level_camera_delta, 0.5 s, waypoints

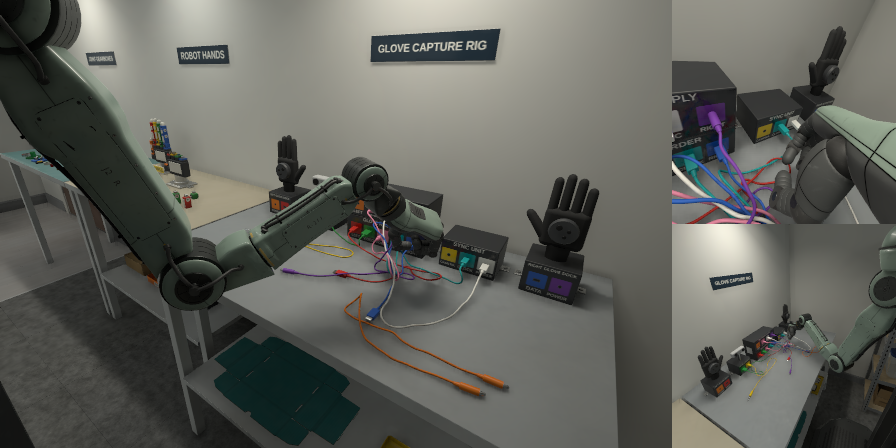R 187 379 719, 4 93 36, 100 -5 0, 2, tips 22 41 129, 24 72 131, 8 52 90, -13 48 80. Base. Camera 467, 0 40 92, 100 -1 0

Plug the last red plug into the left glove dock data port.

R383529500505418505501t500500500i500500500m500500500r500500500 B500500500
